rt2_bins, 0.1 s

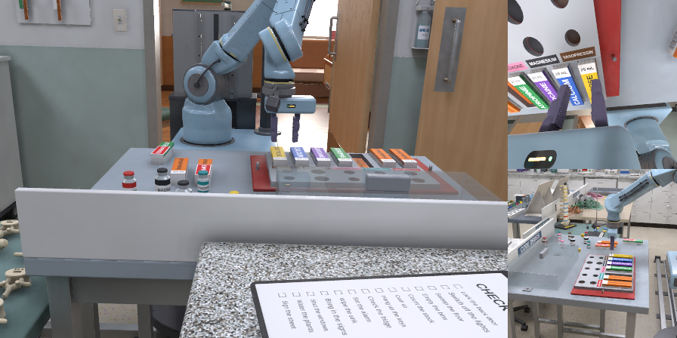R 468 191 944, 0 0 -100, 6 -100 0, 33. Base. Camera 1495 142 1189, -95 0 -30, -1 100 3

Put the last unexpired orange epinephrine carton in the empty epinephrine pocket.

0 132 111 128 128 128 128 136 128 128 128
